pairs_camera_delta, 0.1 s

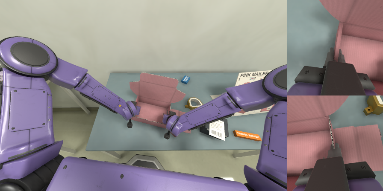R 167 141 644, 9 2 100, 98 16 -9, 2. L -60 86 662, 8 7 99, 97 24 -9, 13. Base. Camera 614, 0 -62 -79

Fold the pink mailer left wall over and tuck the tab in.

R: position x=+0 y=+3 z=+5 rotation rx=-1.2 ry=+0.9 rz=-0.8 grip=-2 | L: position x=+1 y=-1 z=+1 rotation rx=+0.5 ry=-1.6 rz=+0.5 grip=-7 | base forward=+0 left=+0 turn_left=+0.0
